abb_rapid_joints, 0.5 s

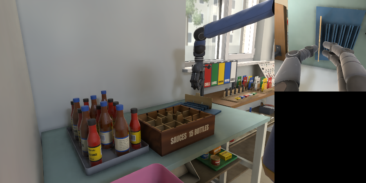R joints 121 37 -128 95 -70 23 38, 825 -301 161, -1 0 -100, -27 96 0, 14, tips 0 -19 177, 15 17 178, -15 17 178. Torso joints 574. Base. Camera -34 571 387, 89 -41 -21, -43 -90 -4
MoveAbsJ [120.7,36.7,-127.7,94.9,-69.8,22.5,38.4], vmax, fine, tool0;
g_MoveTo 14.0;
Set_thumb [0.0,-19.0,176.7];
Set_index [15.2,17.5,178.3];
Set_middle [-15.2,17.4,178.1];
Set_torso [573.7];
Set_base [0.0,0.0,0.0];

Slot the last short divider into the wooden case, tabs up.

MoveAbsJ [119.8,36.9,-127.8,95.0,-69.3,21.3,38.5], vmax, fine, tool0;
g_MoveTo 14.2;
Set_thumb [0.0,-19.3,176.6];
Set_index [15.2,17.2,178.3];
Set_middle [-15.2,17.2,178.1];
